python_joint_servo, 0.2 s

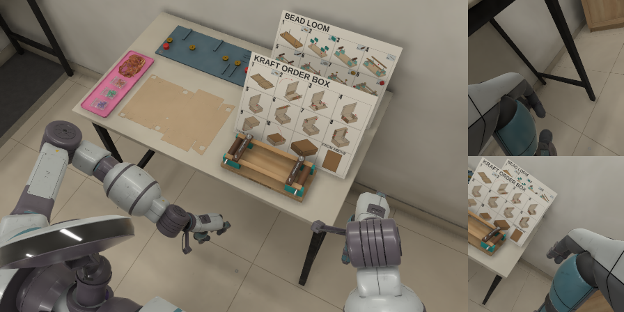R joints 120 90 -41 120 -87 94 -150, 545 -478 1127, 0 1 -100, 100 0 0, 119, tips 21 -14 152, 30 130 154, 6 130 155. L joints 111 36 -112 126 22 -62 78, 550 -37 568, -1 0 -100, -83 56 1, 13, tips 24 -35 133, 26 -82 135, 9 -55 93. Torso joints 251. Base. Camera 99 -442 2068, 45 28 -85, 47 -88 -5
right.servo_j([2.095, 1.573, -0.710, 2.095, -1.523, 1.641, -2.614])
right.gripper.move(0.119)
right.move_thumb(0.021, -0.014, 0.152)
right.move_index(0.030, 0.130, 0.154)
right.move_middle(0.006, 0.130, 0.155)
left.servo_j([1.937, 0.626, -1.952, 2.206, 0.386, -1.075, 1.369])
left.gripper.move(0.013)
left.move_thumb(0.024, -0.035, 0.133)
left.move_index(0.026, -0.082, 0.135)
left.move_middle(0.009, -0.055, 0.093)
torso.move(0.251)
base.move(0.000, 0.000, 0.000)

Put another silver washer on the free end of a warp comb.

right.servo_j([2.096, 1.573, -0.709, 2.094, -1.522, 1.642, -2.614])
left.servo_j([1.835, 0.580, -1.966, 2.077, 0.272, -1.045, 1.429])
left.gripper.move(0.012)
left.move_thumb(0.024, -0.035, 0.134)
left.move_index(0.026, -0.081, 0.135)
